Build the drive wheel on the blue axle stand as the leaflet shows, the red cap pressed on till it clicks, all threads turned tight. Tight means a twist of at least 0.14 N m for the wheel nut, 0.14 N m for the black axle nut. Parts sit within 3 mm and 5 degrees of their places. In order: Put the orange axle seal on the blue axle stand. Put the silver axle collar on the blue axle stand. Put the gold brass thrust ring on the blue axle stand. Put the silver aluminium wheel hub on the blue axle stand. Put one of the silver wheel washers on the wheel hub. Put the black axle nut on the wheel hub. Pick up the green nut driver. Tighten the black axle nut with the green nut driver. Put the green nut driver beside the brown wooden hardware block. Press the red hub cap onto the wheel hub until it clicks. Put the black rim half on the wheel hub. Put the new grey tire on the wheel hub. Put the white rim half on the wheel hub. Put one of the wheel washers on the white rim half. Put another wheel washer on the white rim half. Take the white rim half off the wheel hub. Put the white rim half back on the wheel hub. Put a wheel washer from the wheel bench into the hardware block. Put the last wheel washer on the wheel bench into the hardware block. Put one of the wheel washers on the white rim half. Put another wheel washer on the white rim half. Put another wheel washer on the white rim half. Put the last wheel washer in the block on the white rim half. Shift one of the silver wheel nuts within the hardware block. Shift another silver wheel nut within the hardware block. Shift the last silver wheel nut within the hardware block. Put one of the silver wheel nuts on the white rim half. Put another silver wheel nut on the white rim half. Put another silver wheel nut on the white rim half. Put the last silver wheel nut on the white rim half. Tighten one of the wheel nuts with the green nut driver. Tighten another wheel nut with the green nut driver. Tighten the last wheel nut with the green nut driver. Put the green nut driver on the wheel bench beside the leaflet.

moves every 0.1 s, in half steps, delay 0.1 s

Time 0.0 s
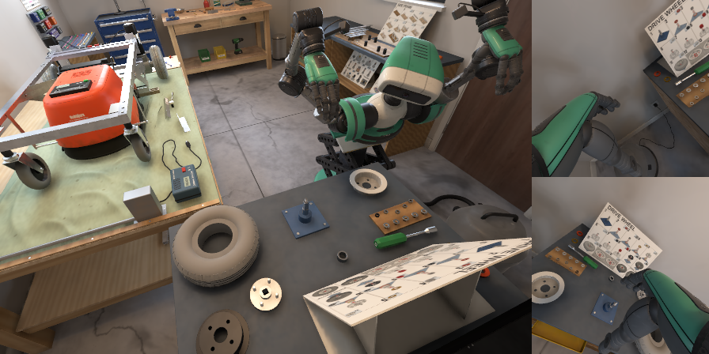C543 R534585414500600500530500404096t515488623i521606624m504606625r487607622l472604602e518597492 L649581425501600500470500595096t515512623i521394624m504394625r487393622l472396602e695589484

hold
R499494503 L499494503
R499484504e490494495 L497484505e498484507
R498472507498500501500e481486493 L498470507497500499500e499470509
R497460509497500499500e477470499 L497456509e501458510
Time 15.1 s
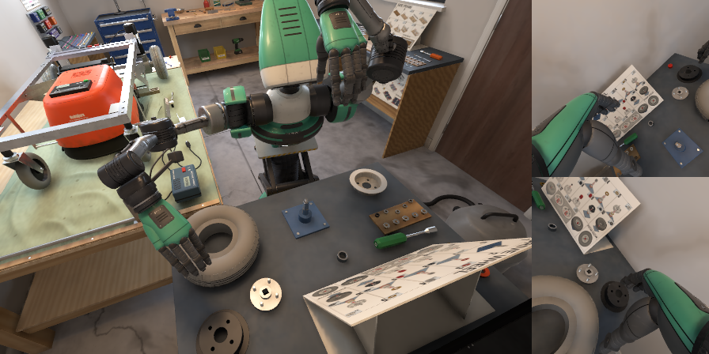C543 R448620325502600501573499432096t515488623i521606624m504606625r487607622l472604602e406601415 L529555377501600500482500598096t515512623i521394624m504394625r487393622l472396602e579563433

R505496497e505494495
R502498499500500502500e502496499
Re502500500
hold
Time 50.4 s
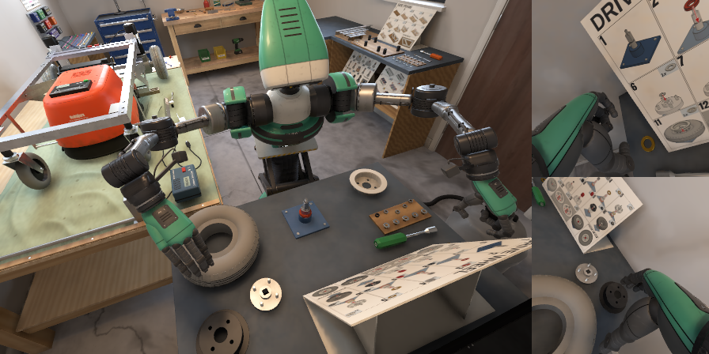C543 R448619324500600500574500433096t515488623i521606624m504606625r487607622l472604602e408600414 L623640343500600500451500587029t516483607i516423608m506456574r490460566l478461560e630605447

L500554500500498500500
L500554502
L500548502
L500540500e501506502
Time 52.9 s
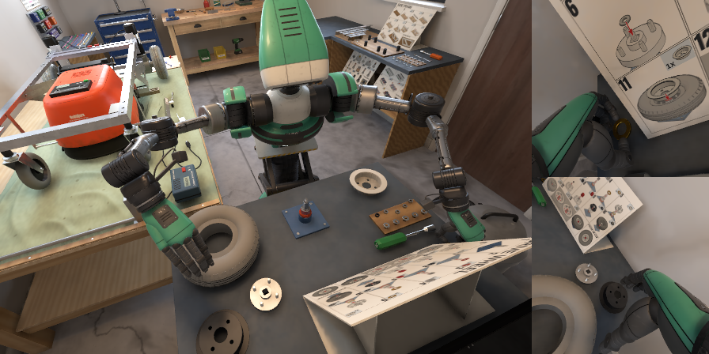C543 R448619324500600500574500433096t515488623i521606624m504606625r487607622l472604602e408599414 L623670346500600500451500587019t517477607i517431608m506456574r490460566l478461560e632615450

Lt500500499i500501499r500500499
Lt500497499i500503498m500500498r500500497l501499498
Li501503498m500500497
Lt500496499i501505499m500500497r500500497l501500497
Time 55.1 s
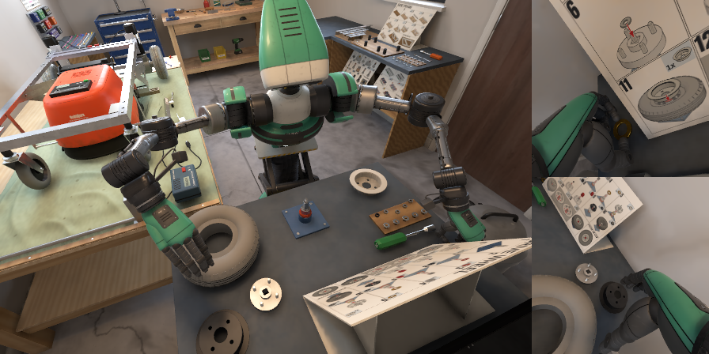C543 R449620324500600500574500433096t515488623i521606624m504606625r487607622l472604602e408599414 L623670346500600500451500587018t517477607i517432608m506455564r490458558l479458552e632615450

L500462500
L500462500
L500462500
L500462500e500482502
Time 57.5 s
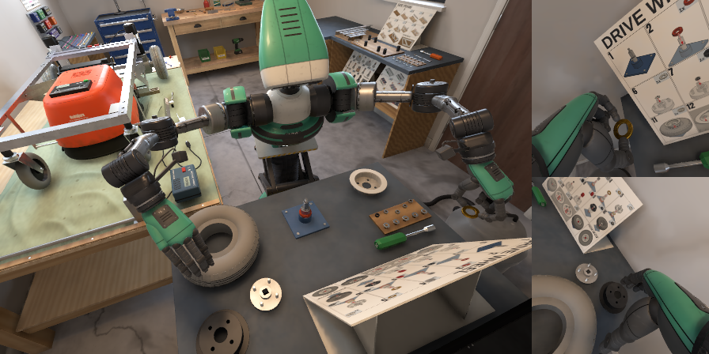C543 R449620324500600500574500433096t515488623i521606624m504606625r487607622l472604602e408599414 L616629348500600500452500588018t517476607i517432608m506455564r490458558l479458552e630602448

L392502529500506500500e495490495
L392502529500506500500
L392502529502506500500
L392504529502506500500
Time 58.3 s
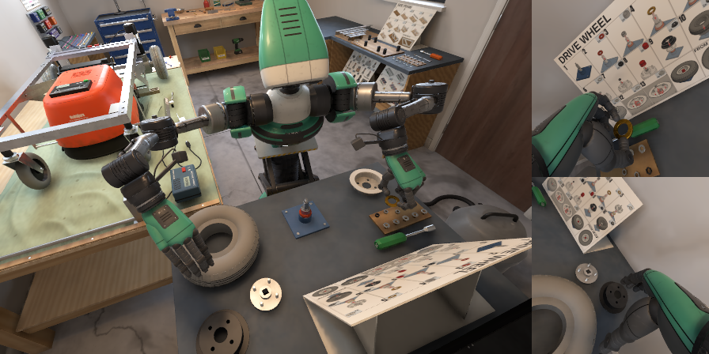C543 R449620324500600500574500433096t515488623i521606624m504606625r487607622l472604602e408599414 L573631361501600499458501591018t517476607i517432608m506455564r490458558l479458552e624599441

L392502529
L392504529502504500500
L392502529500506500500
L392502529500506500500e441480454
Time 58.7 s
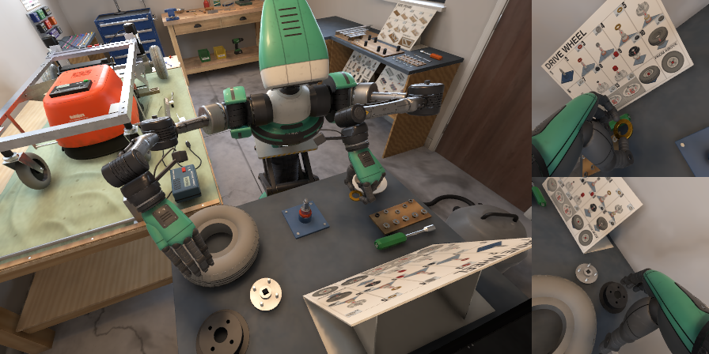C543 R449619324500600500574500433096t515488623i521606624m504606625r487607622l472604602e408599414 L551632368500600500461500592018t517476607i517432608m506455564r490458558l479458552e615595432

L392502529500506500500e436476457
L396506528500506500500
L416522522
L438536516501502502500
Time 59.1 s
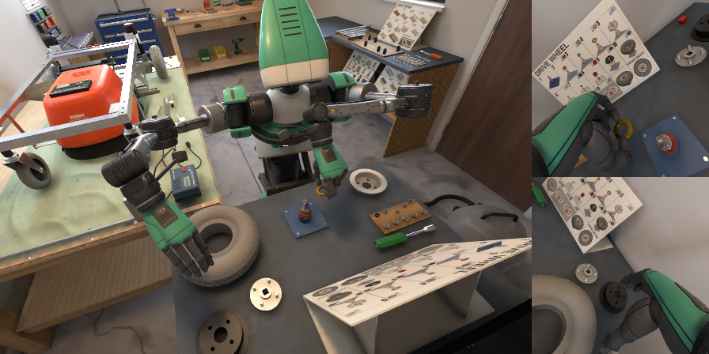C543 R448619324500600500574500433096t515488623i521606624m504606625r487607622l472604602e408599414 L529633375501600499465501594018t517476607i517432608m506455564r490458558l479458552e602592424

L467546508501502502500
L486546505
L498544501
L500538502
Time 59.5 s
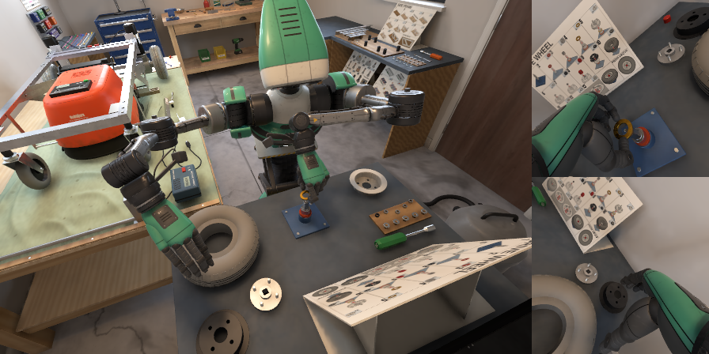C543 R448620324500600500574500433096t515488623i521606624m504606625r487607622l472604602e408599414 L521641377500600500467500594018t517476607i517432608m506455564r490458558l479458552e596595419

L502522500
L502508500
hold
hold
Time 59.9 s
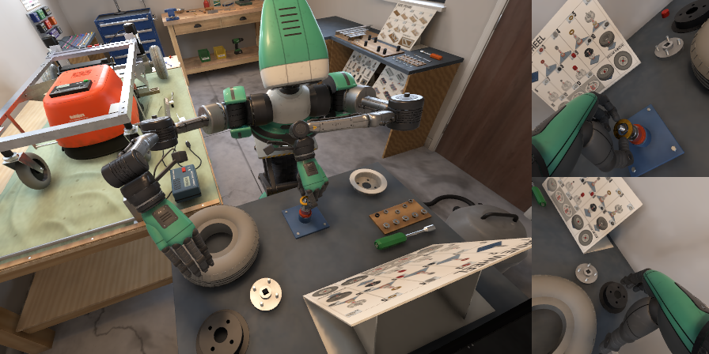C543 R448620324500600500574500433096t515488623i521606624m504606625r487607622l472604602e408599414 L521647377500600500467500594018t517476607i517432608m506455564r490458558l479458552e596597419

hold
hold
L500498500
L500496500
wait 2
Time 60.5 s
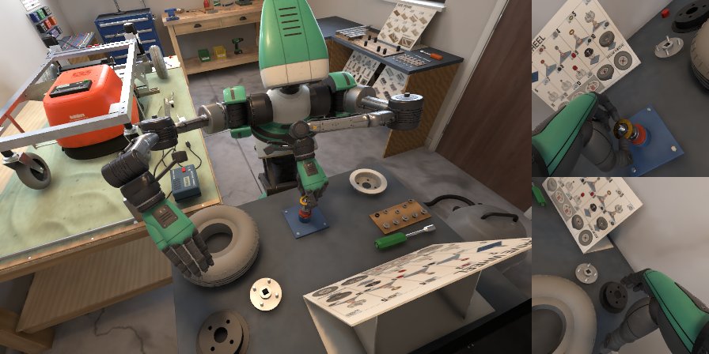C543 R448620324500600500574500433096t515488623i521606624m504606625r487607622l472604602e408599414 L521646377500600500467500594018t517476607i517432608m506455564r490458558l479458552e596597419

hold
L504500499
L506500500t501497499i501505497
L506500500
hold
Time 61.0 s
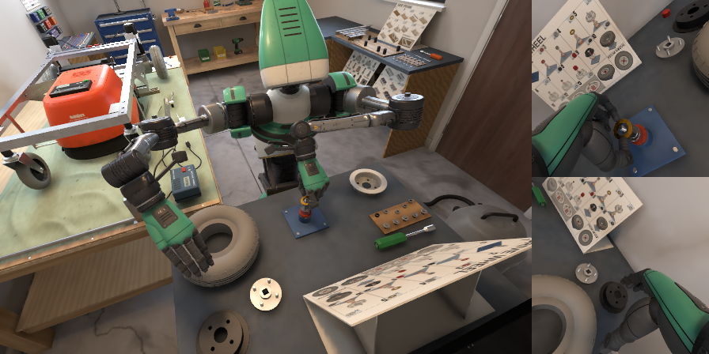C543 R448620324500600500574500433096t515488623i521606624m504606625r487607622l472604602e408599414 L522646377500600500467500594018t518477607i517432608m506455564r490458558l479458552e597597419

hold
hold
L498506501e496496499
L498512501e498498500
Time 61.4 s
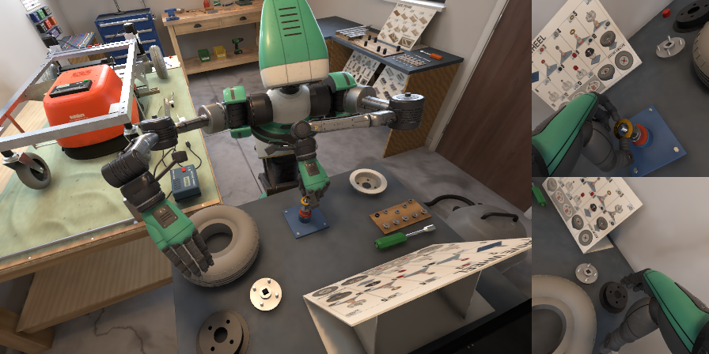C543 R448620324500600500574500433096t515488623i521606624m504606625r487607622l472604602e408599414 L522646377500600500467500594018t518477607i518432608m506455564r490458558l479458552e597597419

L500516502497500503500
L500516500495500511500
L504522501493500519500t499497499i500503500
L506524501490500524500t499497499
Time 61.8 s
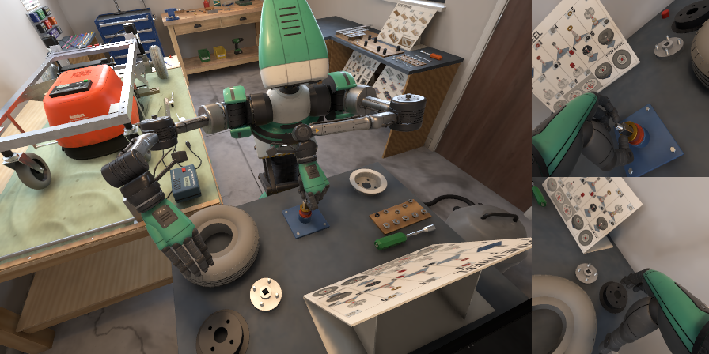C543 R448619324500600500574500433096t515488623i521606624m504606625r487607622l472604602e408599414 L521650377495600498467500594013t518474606i518437606m506455564r490458558l479458552e598599419

L504524501491500518500t500497500i500502502m500501510r500502508l500503507
L502522500496500509500t500496501i500503502
L500512500499500504500t500496501i500503501
Lt500496500i500505500
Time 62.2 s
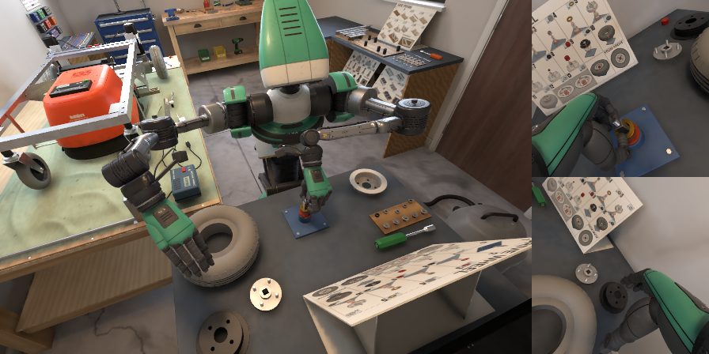C543 R449619324500600500574500433096t515488623i521606624m504606625r487607622l472604602e408599414 L521655377484599494467501594006t518469606i518440608m506456573r490460565l479461559e604604422

Lt500496500i501505500
L500500500t500501500i500501500
L500500500t500499499i500502498m500500499r500500499l500499499
Lt500498498i500503498m500500497r500500497l501500497
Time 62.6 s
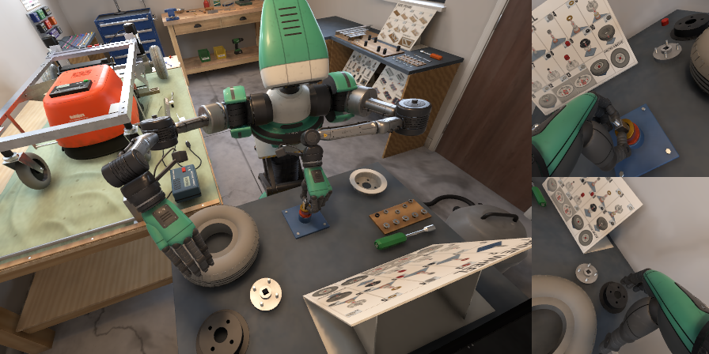C543 R449620324500600500574500433096t515488623i521606624m504606625r487607622l472604602e408599414 L521654377483598494467500594004t517468606i518442608m506456574r490460566l478461559e605604422

Lt501496498i501504498l501499497
Lm500500497r500500497
Lt500498499i500503499l500500499
Lt500499500i500501500m500500501r500500501l500501500
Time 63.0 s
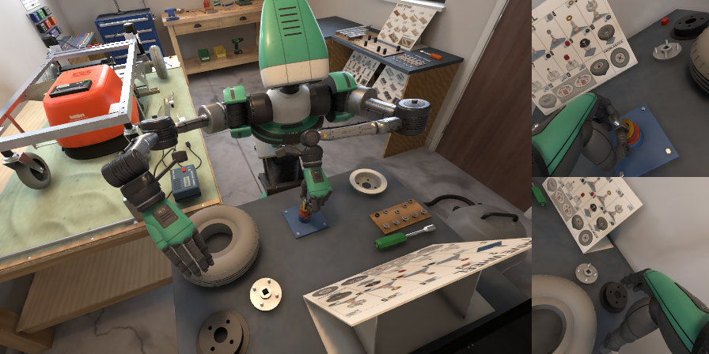C543 R449619324500600500574500433096t515488623i521606624m504606625r487607622l472604602e408599414 L521655377484598494467500594003t518467606i519442608m506456570r490460562l479460556e604604422

Lt500501500i500499500l500501501
Lt500502500l500500501
Lt500503500i500498499
Lt500503500i500497499
Lt499506500i499493500l500500501
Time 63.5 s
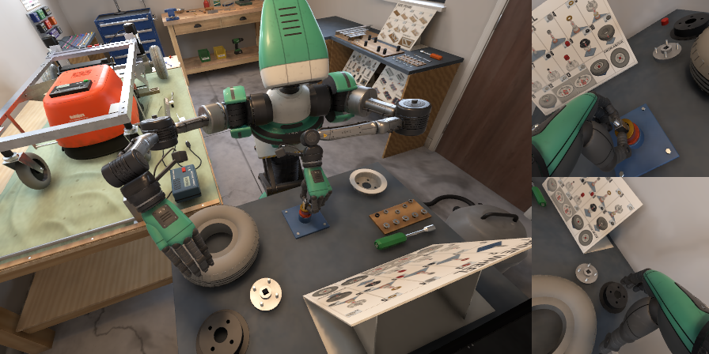C543 R448619324500600500574500433096t515488623i521606624m504606625r487607622l472604602e408599414 L521655377484598494467500594006t518469606i518440608m506456572r490460563l479461557e604604422

Lt498512501i498488501m500500502r500500502
Lt498515500i498487500l500500502
hold
Lt500504500m500500501
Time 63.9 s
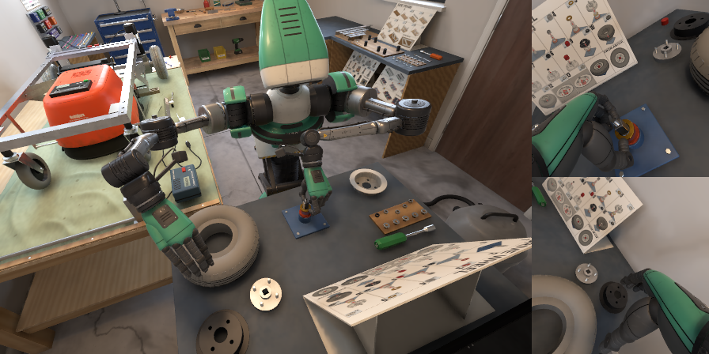C543 R448619324500600500574500433096t515488623i521606624m504606625r487607622l472604602e408599414 L521655377484598494467500594023t516481607i517428608m506456573r490460565l478461558e604604422

Lt500499499i500499500r500500501
hold
Lt500498500
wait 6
L500496500
L500488500
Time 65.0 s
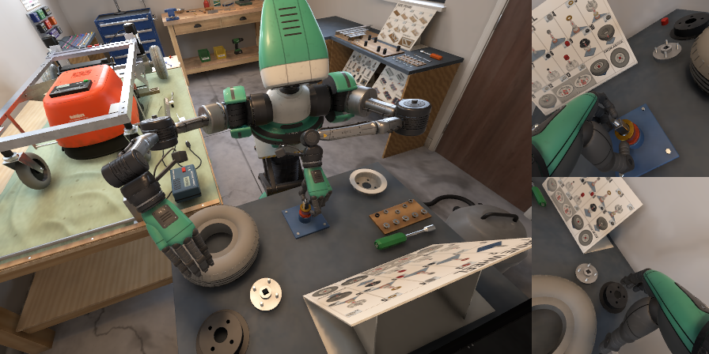C543 R448619324500600500574500433096t515488623i521606624m504606625r487607622l472604602e408599414 L521655377484598494467500594027t516482607i516424607m506456574r490460566l478461559e604604422

L500478502
L500466502
L500454500
L500448500
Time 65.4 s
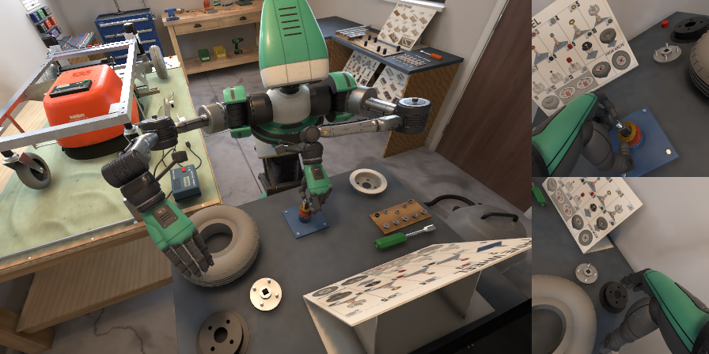C543 R448620324500600500574500433096t515488623i521606624m504606625r487607622l472604602e408599414 L521651377484598494467500594027t516482607i516424607m506456574r490460566l478461559e604603422

L500446500
L500454502e500474506
L500462502
L502476500
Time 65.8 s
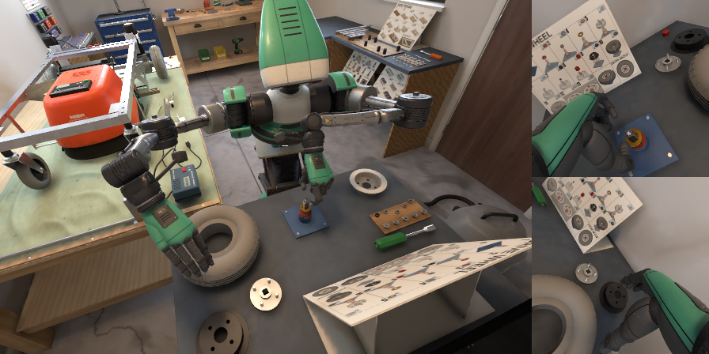C543 R448619324500600500574500433096t515488623i521606624m504606625r487607622l472604602e408599414 L521640377484598494467500594027t516482607i516424607m506456574r490460566l478461559e604598423

hold
hold
hold
R517508498500506500500t500502501i500498501m500497500r500497500l500498501 L503480503500502500500
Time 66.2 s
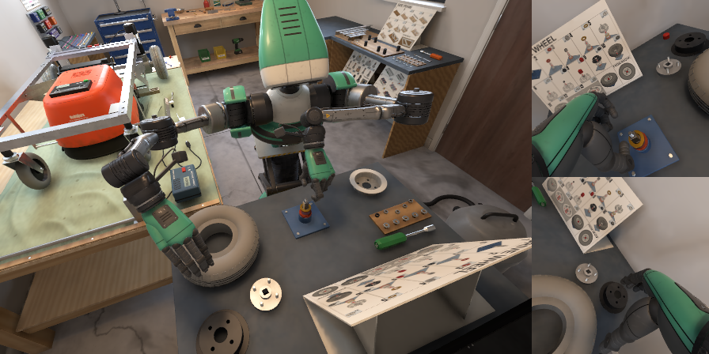C543 R448620324500600500574500433096t515488623i521606624m504606625r487607622l472604602e408599414 L522637377484598494467500594027t516482607i516424607m506456574r490460566l478461559e604597423

R538518495500512500500t500504501m500499500 L513462505500506500500
R562532491500518500500t500513503i500494502m500497500 L537460509500516498500
R578540486500524500500t500503501i500498501m500499500 L558474515501526494500
R588546485500528500500t500498499m500498500 L576482519502534492500
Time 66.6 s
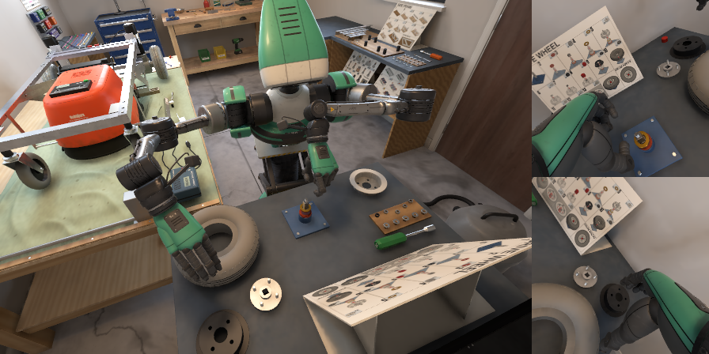C543 R455623322500600500569500427095t515493625i521603625m504604625r488604622l472602603e408600413 L525632378484599495472500596027t516482607i516424607m506456574r490460566l478461559e608595426

R593548484500528500500i500502500 L581486520502536492500e575514572
R592552486498528500500e535496474 L583488523500538492500
R588554487498528500500t500498500e542494471 L581488522500538492500
R577558488498528500500e542498473 L581486522500538492500
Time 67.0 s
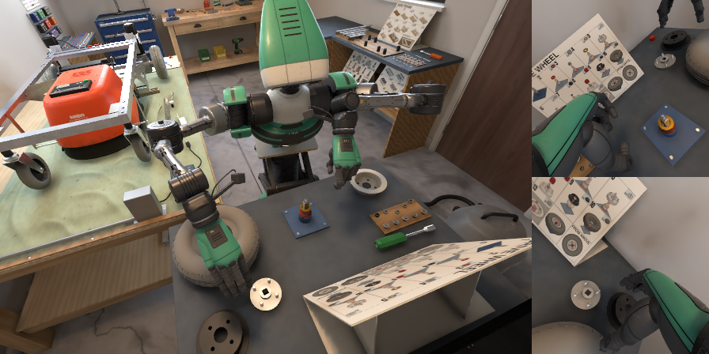C543 R474634318500600501553501415095t515492624i521602625m504603625r488604622l472602603e414600408 L541629381489599499497500600027t516482607i516424607m506456574r490460566l478461559e623599439

R565562489500526500500e539506477 L583486521500538492500
R543558492500522500500e529508483 L583490523500538492500
R526542496500516500500 L583488521498536493500
R511520499 L581488522498536493500
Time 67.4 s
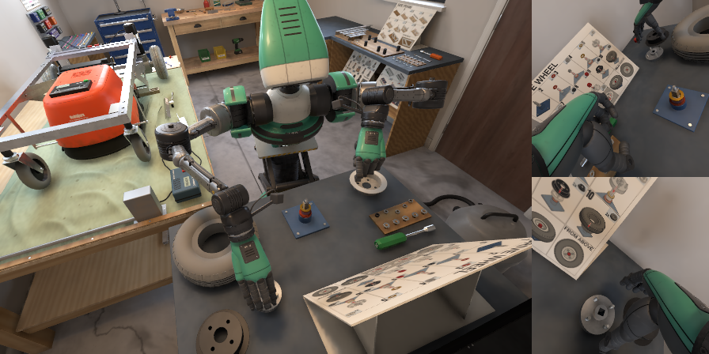C543 R487646315500600501537501407096t515491624i521603625m504603625r488604622l472602603e422601402 L559626385494600501524500597027t516482607i516424607m506456574r490460566l478461559e634603455

R502506500 L577488521498536491500
L562490517498530493500
L544494513499520496500
L523498506499510498500
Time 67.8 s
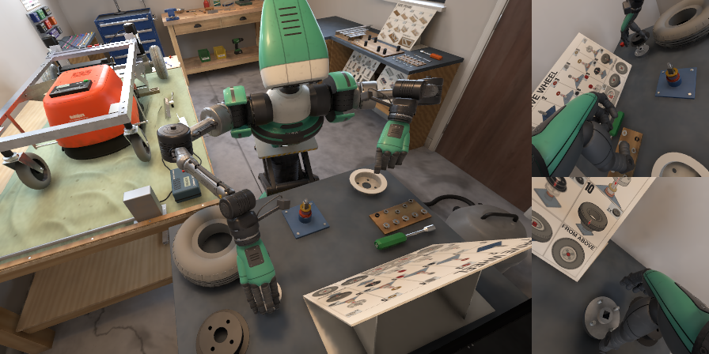C543 R489649315500600500533500406096t515491624i521603625m504603625r488604622l472602603e423601402 L574624388498600500546501589027t516482607i516424607m506456574r490460566l478461559e638607468

L508498502500504498500
hold
hold
R499516504
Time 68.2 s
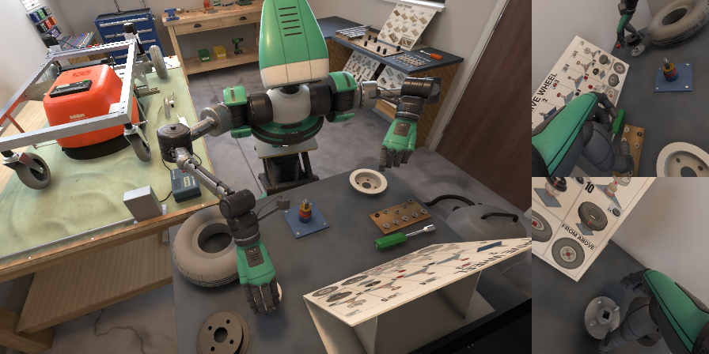C543 R488649315500600500533500406096t515491624i521603625m504603625r488604622l472602603e423601402 L577624389500600500551500586027t516482607i516424607m506456574r490460566l478461559e639608470

R499534506498500500500
R499546506
R500546502
R500548502
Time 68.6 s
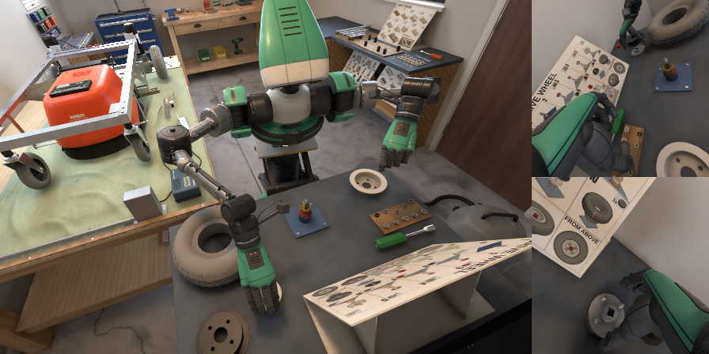C543 R488655316500600500533500406096t515491624i521603625m504603625r488604622l472602603e422604402 L577624389500600500551500586027t516482607i516424607m506456574r490460566l478461559e639608470

R500544502
R500534502
R500522500e500502500
hold
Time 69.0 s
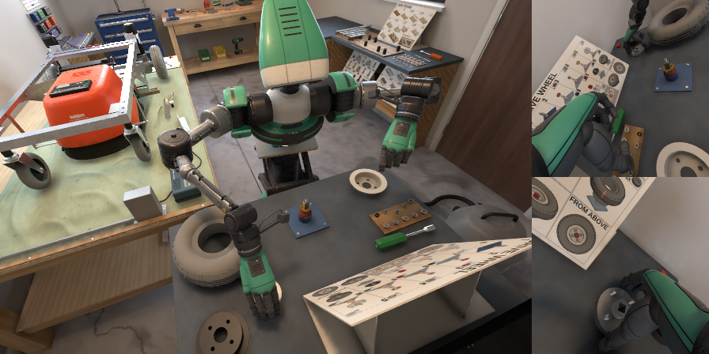C543 R488664316500600500534500406096t515491624i521603625m504603625r488604622l472602603e422607402 L577624389500600500551500586027t516482607i516424607m506456574r490460566l478461559e639608470

R502502500
hold
hold
Rt500504500i500496500m500497500r500497500
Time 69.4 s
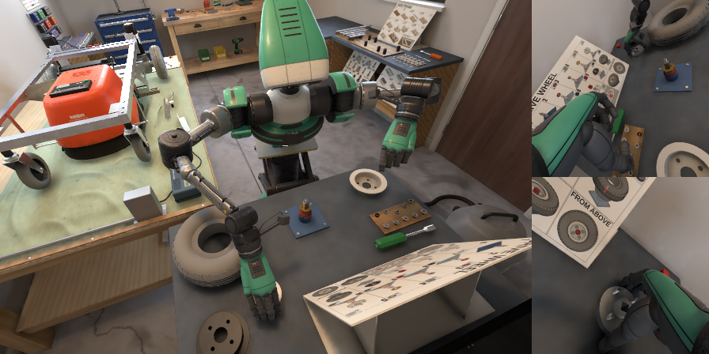C543 R488665316500600500534500406096t515491624i521603625m504603625r488604622l472602603e422607401 L577624389500600500551500586027t516482607i516424607m506456574r490460566l478461559e639608470

Rt500506500i500493500m500495500r500495500l500499501
Rt500506500i500494500m500495500r500495500
Rt500505500i500494500m500495500r500495500
Rt500506500i500494500m500495500r500495500l500497502
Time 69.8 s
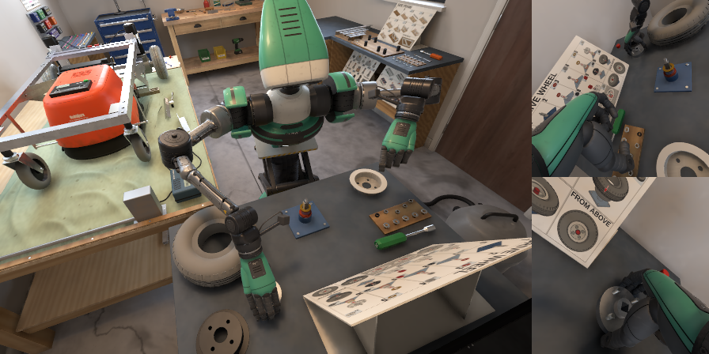C543 R488665316500600500534500406084t515497624i521596625m504598625r488598622l472602604e422607401 L577624389500600500551500586027t516482607i516424607m506456574r490460566l478461559e639608470

Rt500506500i500494500m500495500r500495500l500497502
Rt500506500i500499500m500495500r500495500l500497502
Rt500502500i500498500m500499500r500494500l500496502
Rt500513501i500492501m500498500r500494500l501493503
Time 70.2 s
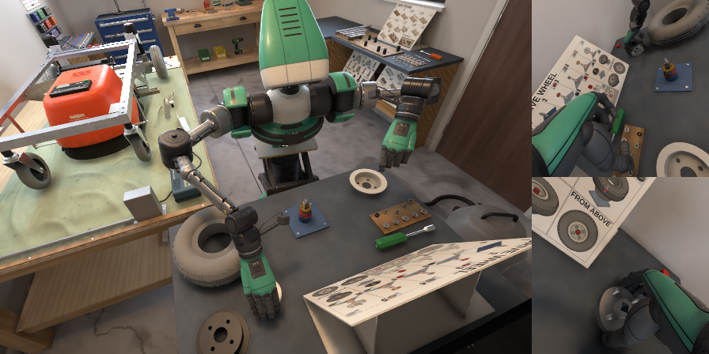C543 R488665316500600500534500406077t515501624i521593625m504593625r488592622l472598606e422607401 L577624389500600500551500586027t516482607i516424607m506456574r490460566l478461559e639608470

Rt501525500i499486501m500494500l501492503
Rt501533498i499482500m500491500r500496500
hold
Rt501531497r500496500
hold
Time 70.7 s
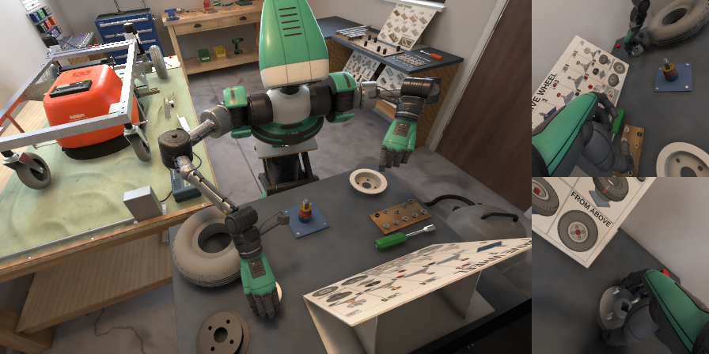C543 R488665316500600500534500406074t516503625i521592625m504593625r487589622l473589609e422607401 L577624389500600500551500586027t516482607i516424607m506456574r490460566l478461559e639608470

hold
R500482502t500530497i499482500
R502464507
R513446524499502498500
R522440545
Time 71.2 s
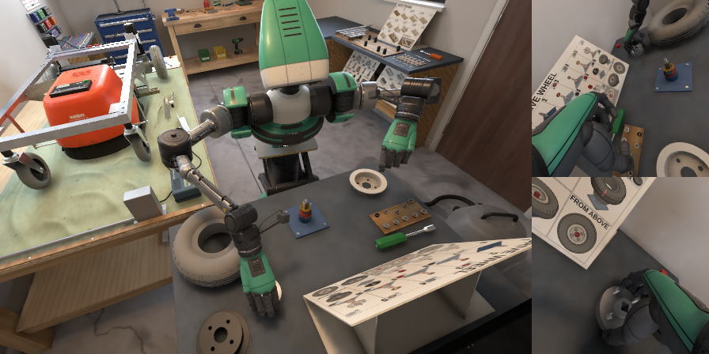C543 R489662316500600500533500406074t516503625i521592625m504593625r487589622l473589609e422606402 L577624389500600500551500586027t516482607i516424607m506456574r490460566l478461559e639608470

R530438563500504500500
R537442575e491466512 L500500502
R542446581502504500500e495464511
R541446582502504500500
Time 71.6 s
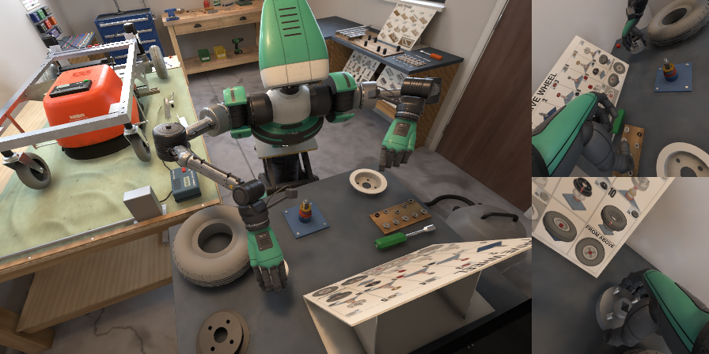C543 R495651328500600499531499405074t516503625i521592625m504593625r487589622l473589609e419601405 L577624389500600500551500586027t516482607i516424607m506456574r490460566l478461559e639608470

R541446582500506500500
R541448584
R543452585502504500500
R542458587502504500500t499530497r502495500e516464504
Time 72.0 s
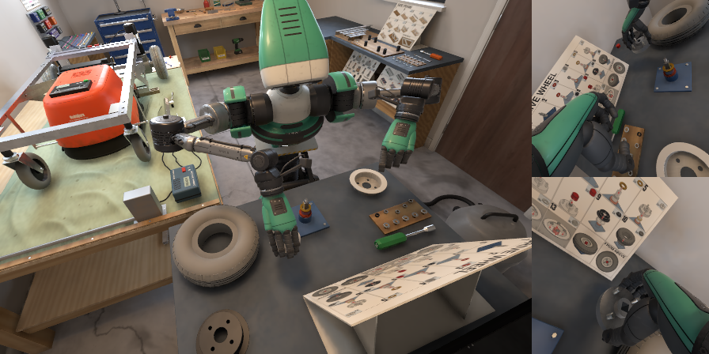C543 R504640344501600499528499404074t516503625i521592625m504593625r487589622l473589609e419595406 L577624389500600500551500586027t516482607i516424607m506456574r490460566l478461559e639608470

R544466589502506500500
R545472592
R546482590502504500500
R543488585500504500500
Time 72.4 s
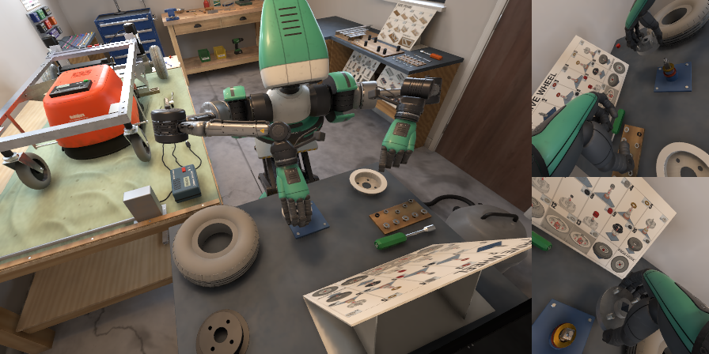C543 R514633362500600499524499403074t515503625i521592625m504593625r488589622l473589609e423588406 L577624389500600500551500586027t516482607i516424607m506456574r490460566l478461559e639608470

R534494568500504500500
R523496549
R512498526
Re501492502
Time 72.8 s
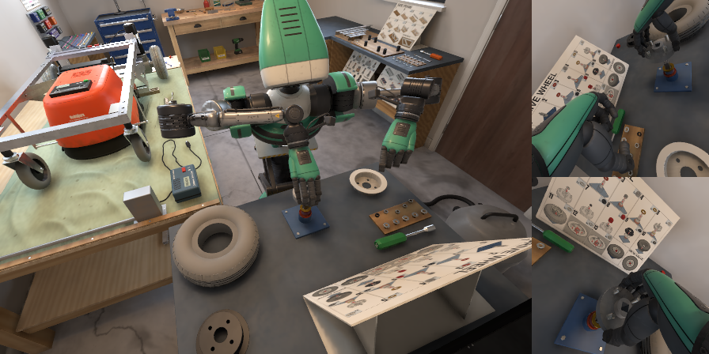C543 R521632376500600499522499402074t515503625i521592625m504593625r488589622l473589609e429584405 L577624389500600500551500586027t516482607i516424607m506456574r490460566l478461559e639608470

hold
hold
R496508499502502500500
R494518500
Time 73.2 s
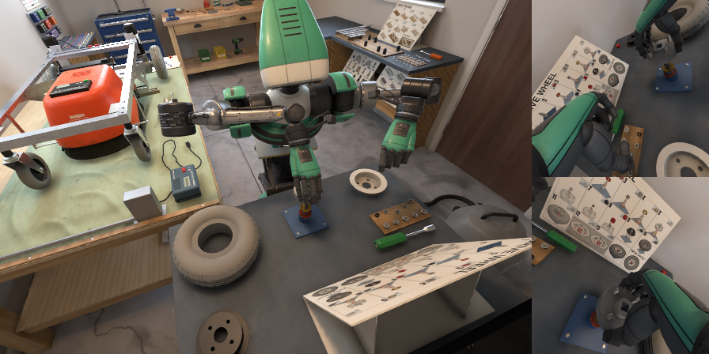C543 R522632377500600499522499402074t515503625i521592625m504593625r488589622l473589609e429583405 L577624389500600500551500586027t516482607i516424607m506456574r490460566l478461559e639608470

R492522500
R494518500
R496510501
hold
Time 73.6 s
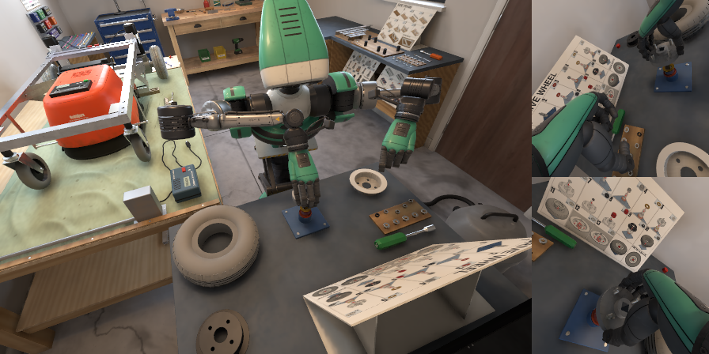C543 R521637377500600500521500402074t515503625i521592625m504593625r488589622l473589609e428585404 L577624389500600500551500586027t516482607i516424607m506456574r490460566l478461559e639608470

hold
R500508502
R501518502
R500524500500502500500
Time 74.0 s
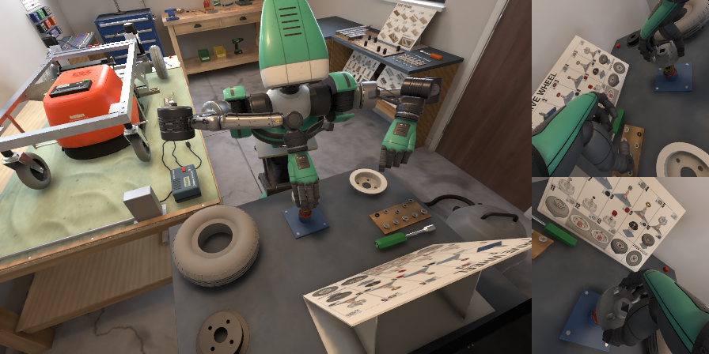C543 R520639377500600500521500402074t515503625i521592625m504593625r488589622l473589609e428586404 L577624389500600500551500586027t516482607i516424607m506456574r490460566l478461559e639608470

R500520500
R500516502
R500512502
hold
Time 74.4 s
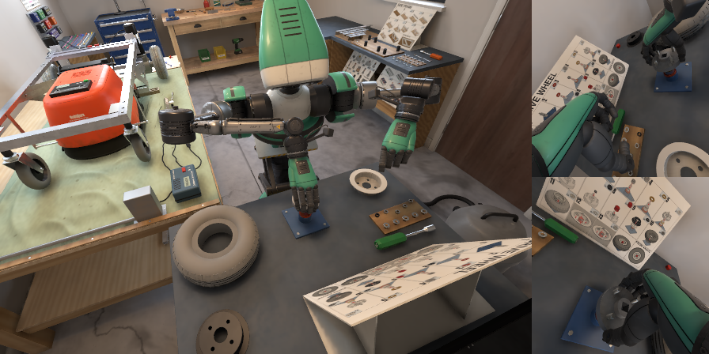C543 R521643377501600500520500402074t515503625i521592625m504593625r488589622l473589609e429588403 L577624389500600500551500586027t516482607i516424607m506456574r490460566l478461559e639608470

hold
hold
hold
R498512500e504496501
